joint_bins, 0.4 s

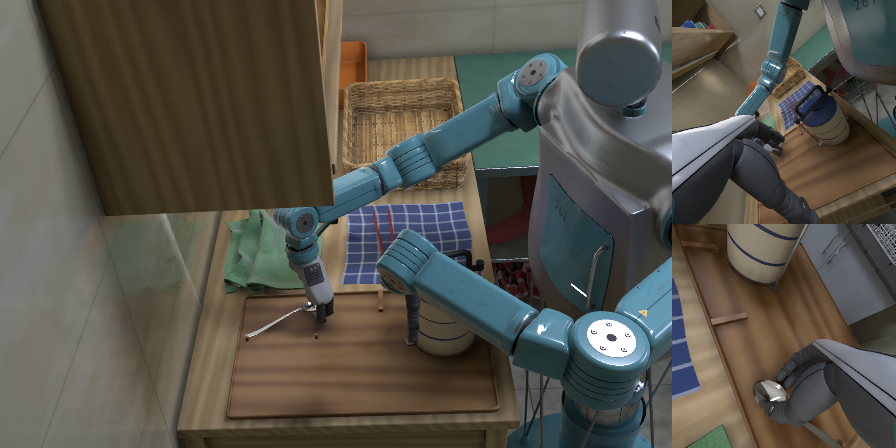R joints 53 25 -40 62 56 -90 -76, 534 -274 34, 3 -42 -91, -7 90 -42, 31, tips 15 24 124, 21 70 125, 4 70 125. L joints 96 30 -84 91 114 -68 -42, 460 37 273, 0 0 -100, 17 98 0, 96, tips 15 12 123, 21 -104 125, 4 -106 125. Torso joints 335. Base. Camera 805 916 1221, -21 -75 -63, -94 32 -7

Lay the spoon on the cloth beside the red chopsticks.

128 127 128 125 127 130 126 82 128 128 128 128 128 128 128 128 128 128 128 128 128 128 128 128 255 128 128 128 128 128 128 128 128 128 128 128 128 128
